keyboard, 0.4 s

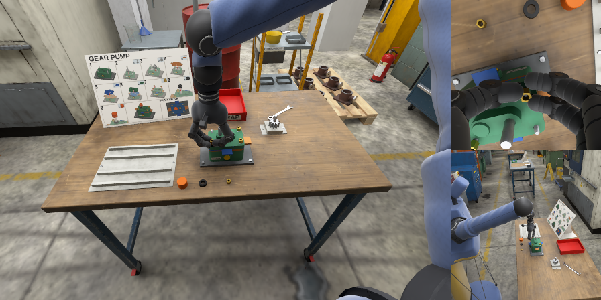R -49 493 522, -1 100 0, -97 -1 25, 2, tips 0 -15 158, 15 8 158, -15 13 160. Base. Head -12 45. Camera 589, 0 71 71, 100 0 0

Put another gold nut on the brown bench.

> d2 r1 q13 x2
